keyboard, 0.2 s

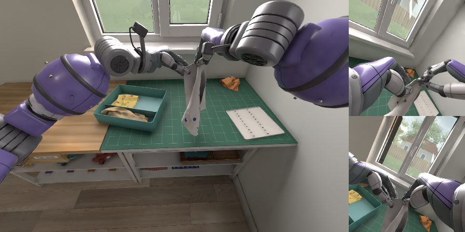R 77 171 413, -22 85 47, -9 -50 86, 0, tips 15 43 124, 21 50 126, 4 48 126, -12 47 122. L 39 198 419, 88 47 0, 0 0 -100, 11, tips 15 -33 124, 21 -58 126, 4 -60 125, -13 -60 122. Base. Head 2 45. Camera 514, 0 71 71, 100 0 0

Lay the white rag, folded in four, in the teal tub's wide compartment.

L> x10 thumb 0 -3 0 index 0 4 0 middle 0 3 0 ring 0 4 0
